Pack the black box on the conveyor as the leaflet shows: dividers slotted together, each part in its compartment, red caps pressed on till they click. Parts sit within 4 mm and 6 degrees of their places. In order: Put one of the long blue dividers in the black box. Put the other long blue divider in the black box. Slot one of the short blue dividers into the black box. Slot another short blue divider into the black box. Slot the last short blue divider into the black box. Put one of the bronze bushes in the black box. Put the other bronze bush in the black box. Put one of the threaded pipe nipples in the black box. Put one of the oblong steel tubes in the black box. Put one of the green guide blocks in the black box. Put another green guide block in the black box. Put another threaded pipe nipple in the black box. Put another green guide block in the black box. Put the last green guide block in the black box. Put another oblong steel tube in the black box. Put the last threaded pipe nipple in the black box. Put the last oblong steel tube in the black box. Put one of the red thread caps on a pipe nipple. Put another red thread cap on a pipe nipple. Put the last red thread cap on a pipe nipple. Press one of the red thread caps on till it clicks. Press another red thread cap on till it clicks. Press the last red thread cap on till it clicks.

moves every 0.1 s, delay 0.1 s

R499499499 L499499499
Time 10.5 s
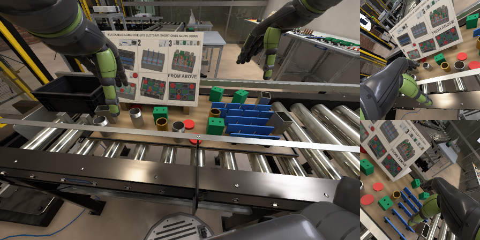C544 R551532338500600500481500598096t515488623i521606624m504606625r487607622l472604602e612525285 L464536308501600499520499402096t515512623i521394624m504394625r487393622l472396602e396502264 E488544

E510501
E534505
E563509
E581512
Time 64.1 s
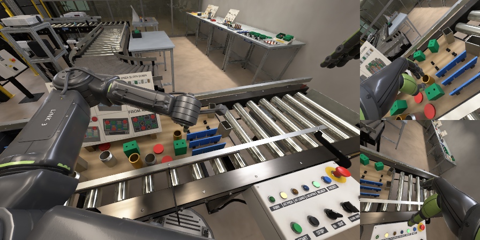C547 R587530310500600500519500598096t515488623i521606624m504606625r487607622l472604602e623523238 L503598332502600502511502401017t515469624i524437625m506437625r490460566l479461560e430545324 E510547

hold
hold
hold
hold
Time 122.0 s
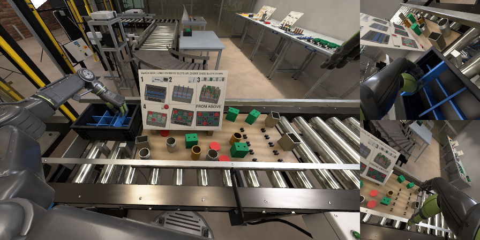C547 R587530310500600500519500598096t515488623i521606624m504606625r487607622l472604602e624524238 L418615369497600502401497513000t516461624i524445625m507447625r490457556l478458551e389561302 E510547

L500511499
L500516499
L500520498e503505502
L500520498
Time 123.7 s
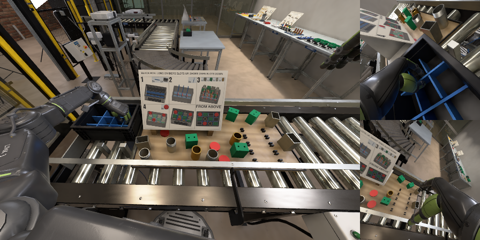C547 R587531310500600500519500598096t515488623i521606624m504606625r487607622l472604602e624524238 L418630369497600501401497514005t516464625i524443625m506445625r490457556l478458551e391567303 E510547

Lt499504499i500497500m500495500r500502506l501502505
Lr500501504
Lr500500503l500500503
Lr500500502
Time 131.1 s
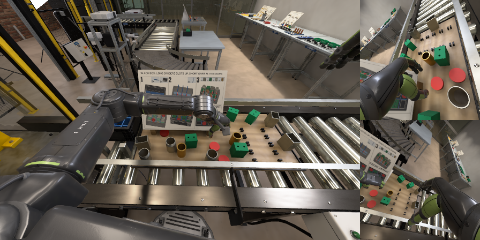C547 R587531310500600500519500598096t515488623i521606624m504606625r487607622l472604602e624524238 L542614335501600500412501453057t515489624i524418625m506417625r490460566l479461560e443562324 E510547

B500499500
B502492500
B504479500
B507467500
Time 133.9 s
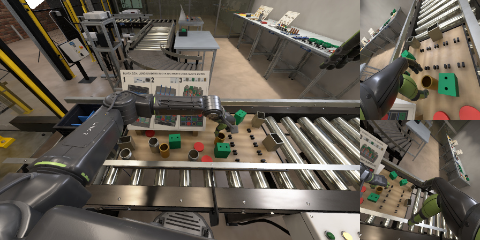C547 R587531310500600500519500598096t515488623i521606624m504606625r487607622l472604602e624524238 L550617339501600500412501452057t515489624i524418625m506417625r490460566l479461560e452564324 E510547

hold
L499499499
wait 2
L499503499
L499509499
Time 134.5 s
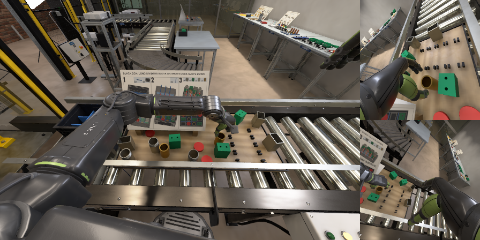C547 R587531310500600500519500598096t515488623i521606624m504606625r487607622l472604602e624524238 L550617339501600500412501452057t515489624i524418625m506417625r490460566l479461560e452564324 E510547

L499514499499500500500
L499516499
L499512499
L499506499
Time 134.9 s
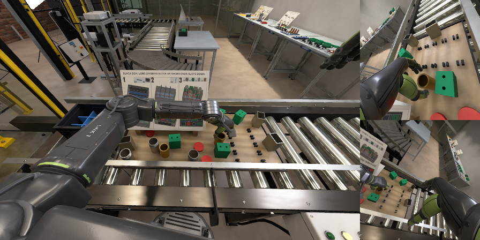C547 R587531310500600500519500598096t515488623i521606624m504606625r487607622l472604602e624524238 L550623339501600499412500452057t515489624i524418625m506417625r490460566l479461560e452567323 E510547

L499501499
hold
Lt500494500i500505500m500505500
hold
Lt500494500i500505500m500505500
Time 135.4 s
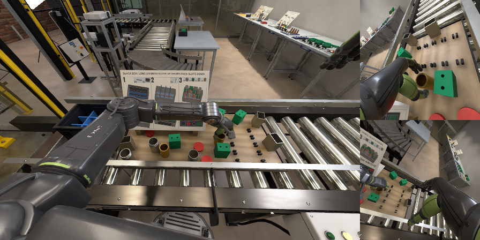C547 R587531310500600500519500598096t515488623i521606624m504606625r487607622l472604602e624524238 L550624339501600499412500452055t515488624i524418625m506418625r490460566l479461560e452569323 E510547

Lt500496500i500505500m500505500
Lt500496500i500504500m500505500
Li500504500m500505500
Lt500501500i500504500m500500501
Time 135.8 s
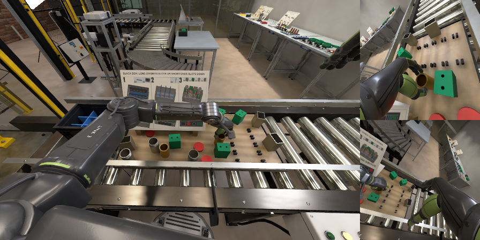C547 R587531310500600500519500598096t515488623i521606624m504606625r487607622l472604602e624524238 L550624339501600499412500452042t515482624i524425625m506425625r490460566l479461560e452569323 E510547

Lt500499500i499500500m500501500
Lt501488498i499505499m500506498r500500499l500500499
Lt502476495i498510498m500512496r500500497l501500497
Lt503469491i498515497m499515495
Lm499515495r500500497
Lt502477494i499512497m499513496r500500497l501499497
Lt501479495i499512498m500512497
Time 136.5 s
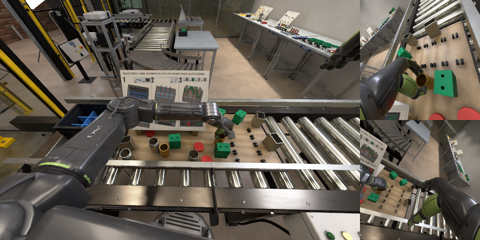C547 R587531310500600500519500598096t515488623i521606624m504606625r487607622l472604602e624524238 L550624339501600499412500452038t515479624i523427625m506426625r490460563l479461557e452569323 E510547

Lr500500497
Li499511498r500499497l500500498
L499497499
L499494499r500499497l500500498
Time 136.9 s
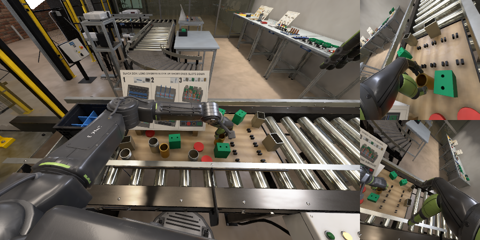C547 R587531310500600500519500598096t515488623i521606624m504606625r487607622l472604602e624524238 L550624339501600499412500452038t515480624i524427625m506426625r490460559l479460554e452569323 E510547

L499483499
L499470499t501476494i499513497m500513496r500499498l500499499e500482503
L498456499500499500500t501472492i498514496m500515495l500499499e500473504
L496448500500498500500t502469491i498516496m500516495r499499499
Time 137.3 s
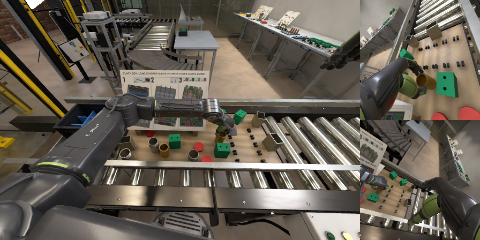C547 R587531310500600500519500598096t515488623i521606624m504606625r487607622l472604602e624524237 L550619338501600499412500452038t515480624i524427625m506426626r490459557l479460552e452565323 E510547

L486451501500496500500i498515496r499499499l500499499
L475459503500492500500
L461470506499487500500
L452476507499484500500e463486499
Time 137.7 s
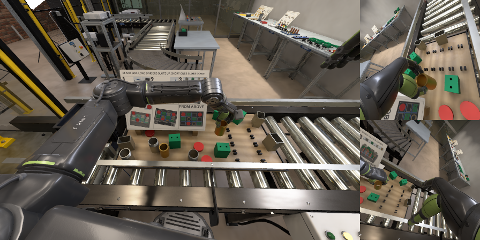C547 R587530310500600500519500598096t515488623i521606624m504606625r487607622l472604602e623524238 L545599340501600499415500447038t514480624i524428625m506427626r490458556l478458551e447554325 E510547

L447479508500483501500e461486497
L447479507500483501500e460485494
L448480507500483500500
L447482506499482500500
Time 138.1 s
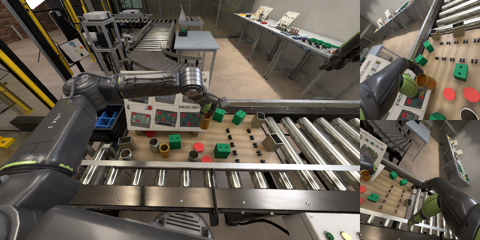C547 R587531310500600500519500598096t515488623i521606624m504606625r487607622l472604602e624524237 L524591343501600499431500428038t514480624i524428625m506426626r490458556l478458551e430549323 E510547

L447483506500482501500
L444488505499482501500
L444492503499483500500e463497483
L443496502500482501500e461496480
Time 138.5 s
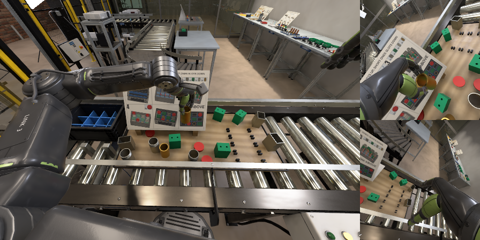C547 R587531310500600500519500598096t515488623i521606624m504606625r487607622l472604602e624524237 L502585346501600499452499412038t515480624i524428625m506427626r490458556l478458551e413546318 E510547

L444498500500483501500e464497478
L444498500500483501500
L444498500500482501500
L443498500500482500500
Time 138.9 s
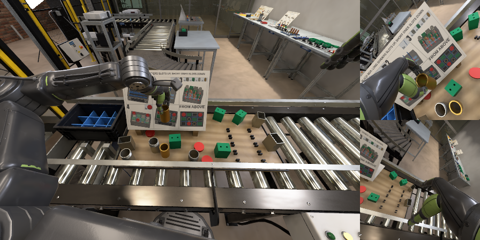C547 R588531310500600500519500598096t515488623i521606624m504606625r487607622l472604602e624524237 L478584347501600499476499403038t515480624i524428625m506427626r490458556l478458551e397545309 E510547

L444498500499483500500
L444498500499483501500
L445498500500483501500
L445498500500482501500e478500470
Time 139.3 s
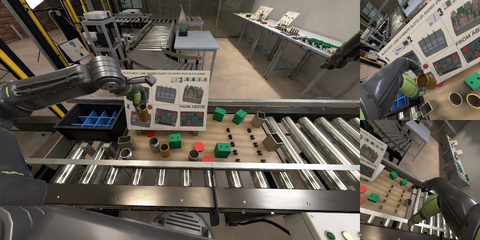C547 R588531310500600500519500598096t515488623i521606624m504606625r487607622l472604602e624524238 L454584348501600498502498400038t515480624i524428625m506427626r490458556l478458551e383548297 E510547

L445497500500482501500
L444497501500482501500
L444499502500483501500
L445500504500483501500
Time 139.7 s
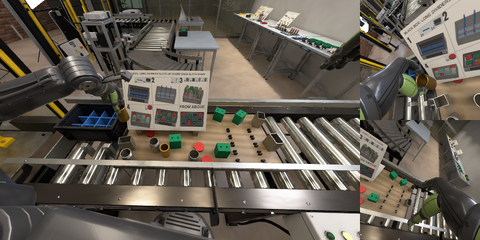C547 R588531310500600500519500598096t515488623i521606624m504606625r487607622l472604602e625524238 L433584349500600499525499403038t514480624i524428625m506427626r490458556l478458551e374549284 E510547

L447502508500482501500
L448504513500482501500
L450506518500483501500
L450507520500482501500
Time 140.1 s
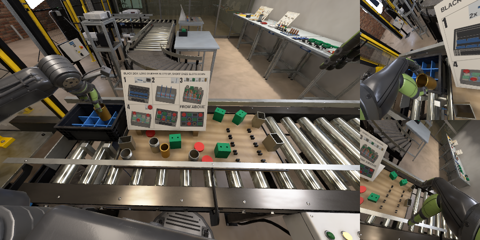C547 R588531310501600500519500598096t515488623i521606624m504606625r487607622l472604602e625524238 L407586354500600498552498415038t514480624i524428625m506427626r490458556l478458551e371551276 E510547

L450507521500482501500
L451506521501483501500
L453506520501484501500
Re500500499 L457505518501484501500e506498514
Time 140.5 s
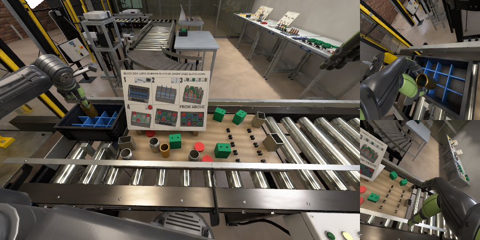C547 R588531310501600500519500598096t515488623i521606624m504606625r487607622l472604602e625524238 L386590363500600498573498431038t515480624i524428625m506427626r490458556l478458551e372552278 E510547

R501499498 L468503513501488501500e506497513
L481500508501493501500
L492499504501496501500
hold
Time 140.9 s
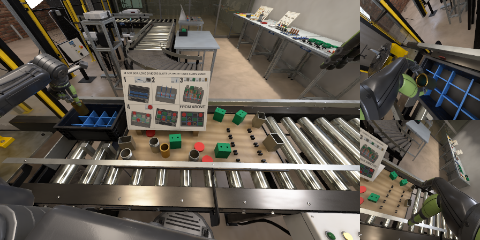C547 R588531310501600500519500598096t515488623i521606624m504606625r487607622l472604602e625524237 L371593369501600498584498445038t514480624i524428625m506427626r490458556l478458551e374551282 E510547

L501497499500500501500
hold
hold
hold
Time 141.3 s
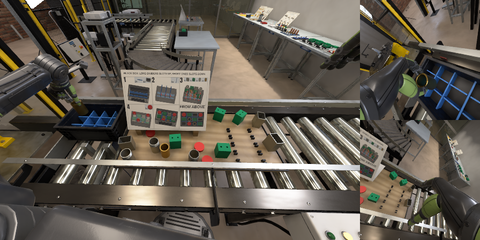C547 R588531310501600500519500598096t515488623i521606624m504606625r487607622l472604602e625524237 L370593370500600498585499447038t515480624i524428625m506427626r490458556l478458551e374551283 E510547

hold
L503496499
L504496499
L503496499
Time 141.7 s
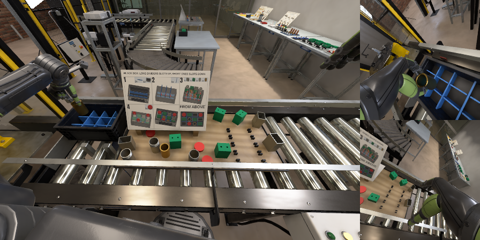C547 R588531310501600500519500598096t515488623i521606624m504606625r487607622l472604602e625524237 L371593370500600498584499446038t515480624i524428625m506427626r490458556l478458551e374551283 E510547

hold
hold
L501500499501500499500
L501505500
L501515500
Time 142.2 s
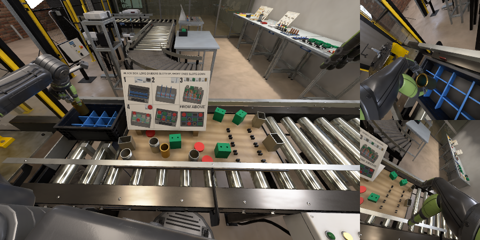C547 R587531310501600500519500598096t515488623i521606624m504606625r487607622l472604602e625524237 L371594370501600499584499446038t515480624i524428625m506427626r490458556l478458551e374551283 E510547

L501523500501500499500
L501527500
L500525499
L500517499
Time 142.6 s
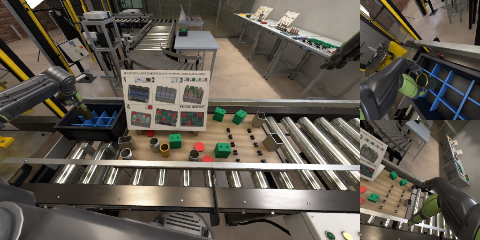C547 R588531310501600500519500598096t515488623i521606624m504606625r487607622l472604602e625524237 L371605371502600499584498446038t514480624i524428625m506427626r490458556l478458551e374554282 E510547

L501508498
L501501498
hold
L501497499
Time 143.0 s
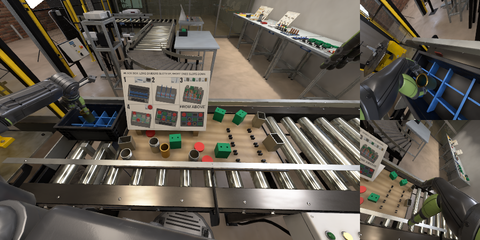C547 R588531310501600500519500598096t515488623i521606624m504606625r487607622l472604602e625524237 L371609371502600499585498447038t515480624i524428625m506427626r490458556l478458551e374555282 E510547

hold
hold
L501498499500500501500
L501500498
L501506498501500501500
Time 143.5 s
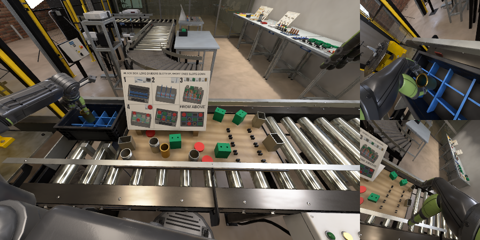C547 R588531310501600500519500598096t515488623i521606624m504606625r487607622l472604602e625524237 L371609371501600499585499447038t515480624i524428625m506427626r490458556l478458551e374555283 E510547

L500512498
L501519498
L501523499
L501522499
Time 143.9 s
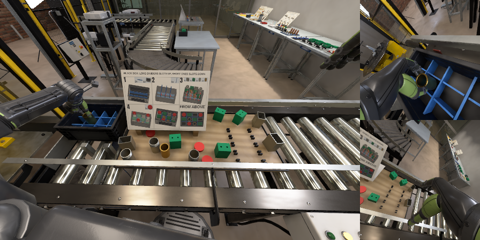C547 R587531310501600500519500598096t515488623i521606624m504606625r487607622l472604602e625524237 L371617371500600500585500447038t515480624i524428625m506427626r490458556l478458551e374556283 E510547

L501516499
L501508499
L501504498t502476494i499511498m499512497
Lt501492498i500504499m500504499
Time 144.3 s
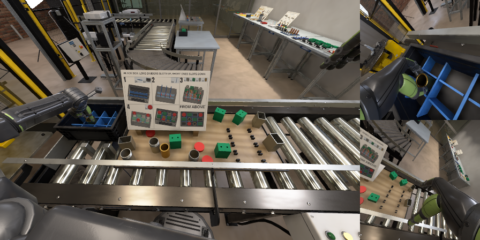C547 R588531310501600500519500598096t515488623i521606624m504606625r487607622l472604602e625524237 L371624371500600500585500447038t515480624i524428625m506426626r490458556l478458551e375558284 E510547

Lt500501500i500499500m500499500
Lt500503500i500497500m500497500
Lt500505500i500495500m500495500
Lt500508500i499491500m500492499r500500503l500502504
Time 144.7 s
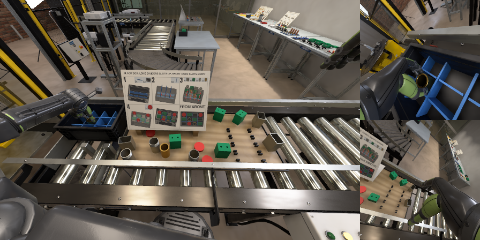C547 R588531310501600500519500598096t515488623i521606624m504606625r487607622l472604602e625524237 L371624371500600500585500447042t515482624i524426625m506425626r490458556l478458551e375558284 E510547

Lt500506500i499494500m500495499r500501503l500501503
Lt500502500i500497500m500498499r500502507l501502506
Lm500501500r500500504l501501504
Lr500501503l500500503
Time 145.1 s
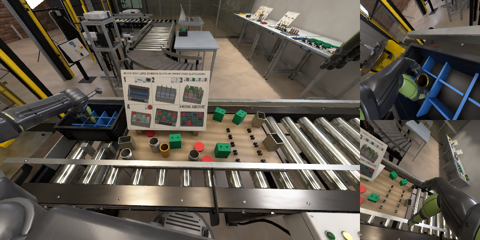C547 R587531310501600500519500598096t515488623i521606624m504606625r487607622l472604602e625524237 L371624371500600500585500447055t515488624i524419625m506418625r490459561l478460555e375558284 E510547

Lr500500502l500500502
Lr500500502
Lr500500502
Lr500500502l501500501
Ll501500501
L500499499
Lr500501501
hold
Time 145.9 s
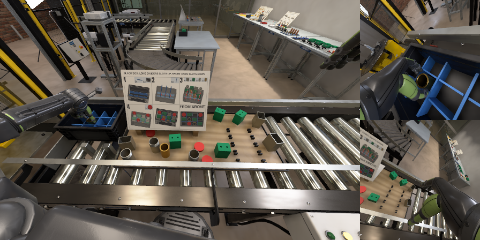C547 R587531310501600500519500598096t515488623i521606624m504606625r487607622l472604602e625524238 L371624371500600500585500447053t515487624i524419625m506419625r490460566l479461559e375558284 E510547

hold
L500490499
L501480499t500502500i500498500m500498500e498492497
L504468498500501500500
L509461496499502500500
